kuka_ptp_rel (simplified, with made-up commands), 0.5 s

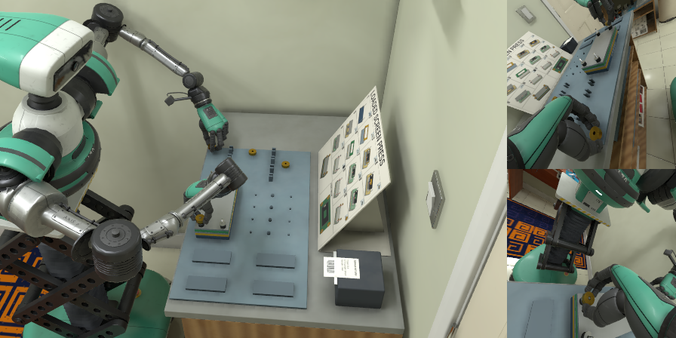R joints 93 31 -91 91 121 -86 -92, 421 -34 84, 0 0 -100, -87 50 0, 18, tips 15 30 124, 24 63 126, 6 63 125, -10 43 56, -22 42 51. L joints 59 103 -76 123 111 -32 -45, 388 338 29, 1 0 -100, -67 74 -1, 21, tips 14 -21 125, 24 -56 127, 6 -59 125, -10 -41 66, -21 -39 60. Torso joints 221. Base. Camera 680 -966 1080, -9 75 -66, 99 10 -2

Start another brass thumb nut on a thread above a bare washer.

R: PTP_REL {A1 -0.01, A2 -0.08, A3 -0.01, A4 -0.11, A5 0.00, A6 -0.02, A7 -0.02}
R: GRIP(3.6)
L: PTP_REL {A1 -1.80, A2 -2.05, A3 7.41, A4 12.74, A5 -48.59, A6 -5.19, A7 73.60}
L: GRIP(3.3)
L: SET_thumb({thumb_x 1.1, thumb_y -14.7, thumb_z -3.1})
L: SET_index({index_x -0.7, index_y 0.7, index_z -2.6})
L: SET_middle({middle_x 0.0, middle_y 6.7, middle_z -1.6})
L: SET_ring({ring_x 0.1, ring_y 0.3, ring_z -4.0})
L: SET_little({little_x 0.4, little_y -0.2, little_z -4.2})
